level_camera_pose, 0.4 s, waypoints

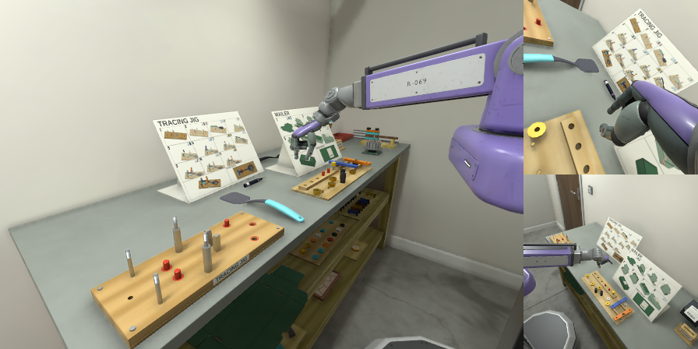R 146 237 903, -1 100 -1, -100 -1 10, 7, tips 15 29 122, 15 66 123, 6 36 87, -9 31 78, -18 32 70. Base. Camera 358, 0 32 95, 100 1 0
R537559476499600499400499510007t500500500i500500500m500500500r500500500l500500500 B500500500

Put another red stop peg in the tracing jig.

R558560491500600500401500516007t500501500i500501500
